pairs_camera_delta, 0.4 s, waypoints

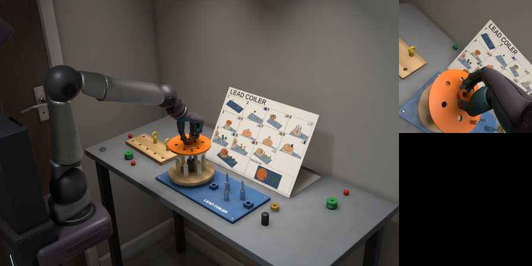R -37 23 1700, 5 90 44, 65 -36 67, 20, tips 15 29 124, 24 64 125, 6 64 125, -10 43 56, -22 42 51. Base. Camera 1733, -5 -90 -44

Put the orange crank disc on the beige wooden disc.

position x=+0 y=+5 z=+3 rotation rx=+0.2 ry=-1.1 rz=-0.4 grip=-15 thumb thumb_x=+2 thumb_y=+19 thumb_z=-6 index index_x=-1 index_y=-8 index_z=-2 middle middle_x=+0 middle_y=-10 middle_z=-4 ring ring_x=+0 ring_y=-1 ring_z=+0 little little_x=+1 little_y=-1 little_z=+1
